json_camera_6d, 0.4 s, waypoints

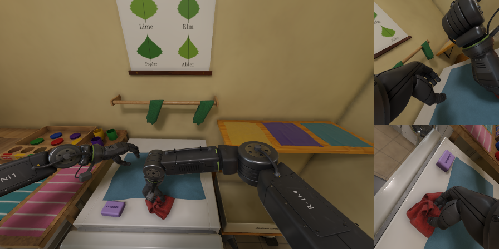R -112 300 495, 42 82 39, -87 26 41, 24, tips 12 20 105, 17 57 105, 4 57 105, -11 57 102, -23 58 92. L -220 142 504, 32 63 70, -69 66 -28, 29, tips 12 -19 105, 18 -60 106, 3 -60 105, -10 -61 102, -24 -62 92. Base. Head 0 32. Camera 668, 0 -85 -53
{"right": {"position": [-0.112, 0.300, 0.495], "rotation": [-0.237, 0.515, -0.824, -0.874, 0.257, 0.412], "gripper": 0.024, "thumb": [0.012, 0.020, 0.105], "index": [0.017, 0.057, 0.105], "middle": [0.004, 0.057, 0.105], "ring": [-0.011, 0.057, 0.102], "little": [-0.023, 0.058, 0.092]}, "left": {"position": [-0.220, 0.142, 0.504], "rotation": [0.645, 0.399, -0.652, -0.694, 0.664, -0.280], "gripper": 0.029, "thumb": [0.012, -0.019, 0.105], "index": [0.018, -0.060, 0.106], "middle": [0.003, -0.060, 0.105], "ring": [-0.010, -0.061, 0.102], "little": [-0.024, -0.062, 0.092]}, "base": [0.000, 0.000, 0.000], "head": [0.001, 0.551]}

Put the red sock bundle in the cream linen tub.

{"right": {"position": [-0.122, 0.298, 0.495], "rotation": [-0.237, 0.512, -0.826, -0.880, 0.248, 0.406], "gripper": 0.025, "thumb": [0.013, 0.020, 0.104], "index": [0.017, 0.059, 0.105], "middle": [0.004, 0.059, 0.105], "ring": [-0.011, 0.059, 0.102], "little": [-0.023, 0.061, 0.092]}, "left": {"position": [-0.220, 0.142, 0.504], "rotation": [0.645, 0.399, -0.651, -0.694, 0.663, -0.281], "gripper": 0.029, "thumb": [0.012, -0.018, 0.105], "index": [0.018, -0.060, 0.106], "middle": [0.003, -0.060, 0.105], "ring": [-0.010, -0.061, 0.102], "little": [-0.024, -0.062, 0.092]}, "base": [0.000, 0.000, 0.000], "head": [0.001, 0.551]}
